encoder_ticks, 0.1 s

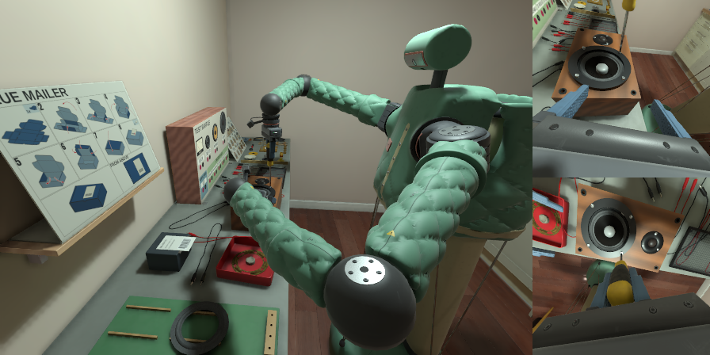R joints 107 40 -100 122 -79 84 -127, 621 -81 1103, -1 0 -100, 45 -89 -1, 29. L joints 74 58 -87 116 -51 48 -67, 640 103 984, -18 -83 -53, -98 22 0, 110. Torso joints 691. Base. Camera 495 952 1443, 13 -91 -40, -99 -14 1
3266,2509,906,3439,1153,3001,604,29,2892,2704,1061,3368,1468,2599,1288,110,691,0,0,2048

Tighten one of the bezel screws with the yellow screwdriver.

3263,2509,905,3440,1149,2998,606,19,2892,2704,1061,3368,1468,2599,1288,110,691,0,0,2048
